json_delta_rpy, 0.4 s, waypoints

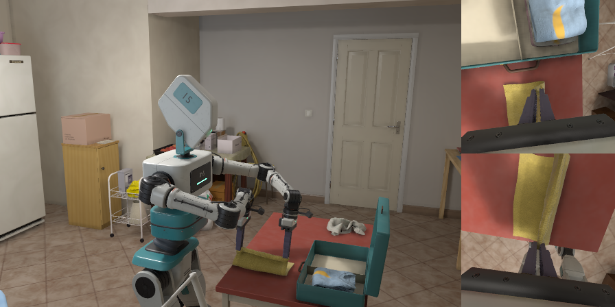R 284 105 90, -11 7 -99, 0 -100 -7, 8. L 503 102 90, -3 -20 -98, 4 -98 20, 9. Base. Camera 880 -1538 895, -36 91 -21, 93 36 0

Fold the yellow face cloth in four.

{"right": {"position": {"x": 0.8, "y": 36.5, "z": -17.7}, "rotation": {"roll": -0.6, "pitch": -0.9, "yaw": 0.5}, "grip": 0.03}, "left": {"position": {"x": 0.4, "y": 38.2, "z": -17.4}, "rotation": {"roll": -3.7, "pitch": 0.3, "yaw": -0.1}, "grip": 0.05}, "base": {"forward": -0.1, "left": 0.1, "turn_left": 0.0}}
